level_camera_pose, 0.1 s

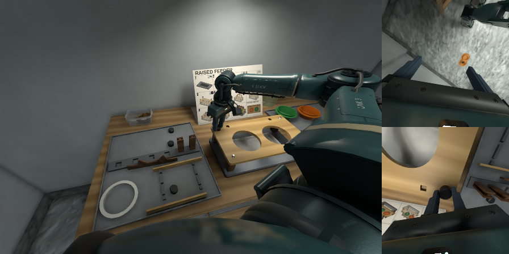R 121 414 465, 0 100 0, -76 0 -65, 29. L -459 258 -135, 0 100 1, 69 1 -72, 110. Base. Head -34 42. Camera 537, 0 67 74, 100 0 0
R530604366500600500424500435029 L385564216500600501569501428110 B500500500 E500500

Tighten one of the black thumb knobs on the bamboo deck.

R530604366500600500403500475000 L385565216
